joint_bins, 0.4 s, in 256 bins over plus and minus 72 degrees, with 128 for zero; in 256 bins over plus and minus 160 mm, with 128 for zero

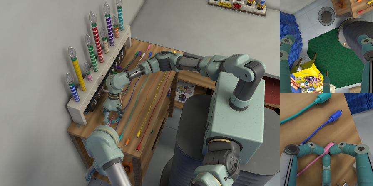R joints 63 23 -72 73 107 -74 38, 581 -25 6, 6 54 -84, 91 32 27, 12, tips 0 -14 133, 14 8 132, -11 6 133. L joints 138 58 -111 107 -107 128 -88, 400 332 362, 0 0 -100, 0 -100 0, 142, tips 0 82 147, 71 -41 147, -71 -41 147. Torso joints 327. Base. Camera 192 618 1303, 18 -55 -82, -96 -27 -3

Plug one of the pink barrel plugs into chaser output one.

128 128 128 128 128 128 128 0 128 128 128 128 128 128 129 127 128 128 128 128 128 128 128 128 255 128 128 128 128 128 128 128 128 128 128 128 128 128
